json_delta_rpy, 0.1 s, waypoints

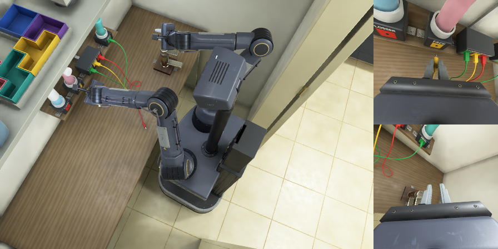R 426 -287 399, 75 -29 -60, 32 -63 70, 20. L 607 74 254, 63 -18 -75, 10 -94 31, 11. Base. Camera -83 429 1526, 15 -32 -94, -88 -48 3

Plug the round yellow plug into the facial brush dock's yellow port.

{"right": {"position": {"x": 0.3, "y": -0.5, "z": -0.2}, "rotation": {"roll": -0.7, "pitch": -0.5, "yaw": -0.3}}, "left": {"position": {"x": 15.5, "y": 2.2, "z": 0.2}, "rotation": {"roll": 0.0, "pitch": -0.1, "yaw": -0.6}, "grip": 0.00}, "base": {"forward": 0.2, "left": 0.1, "turn_left": 0.0}}
